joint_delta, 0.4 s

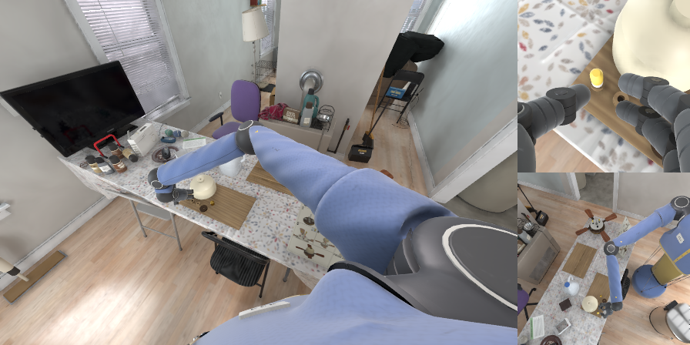R joints 76 2 -111 74 -62 -44 -94, 882 133 852, 58 -11 -81, -24 -97 -3, 26, tips 0 -25 176, 15 24 178, -15 24 178. Torso joints 882. Base. Head -23 46. Camera 134 -33 1699, 64 -27 -72, -39 -92 0

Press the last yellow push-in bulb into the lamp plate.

R486465485443511496481501t500499500i500500500m500500500 B500500500 E501500
